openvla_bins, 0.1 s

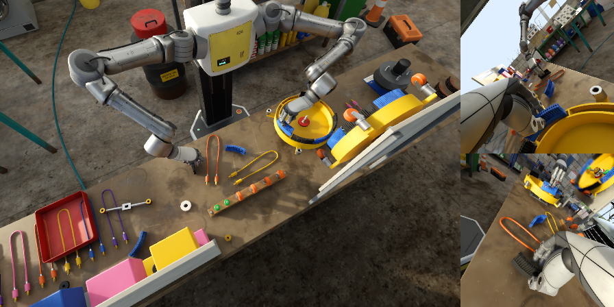R -182 37 1077, -1 44 90, 100 -7 4, 28, tips 15 29 134, 26 73 135, 7 73 135, -11 43 71. L 258 -145 1058, -18 65 74, 89 -21 40, 5, tips 16 -37 134, 26 -59 135, 7 -57 135, -12 -47 60. Base. Camera 1024, 0 -44 -90

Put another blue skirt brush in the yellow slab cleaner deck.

128 128 128 128 128 128 70 128 128 128 128 128 128 128 128 128 128 128 128 128 127 130 131 133 128 0 128 128 128 128 128 128 128 128 128 128 128 128 128 128 128
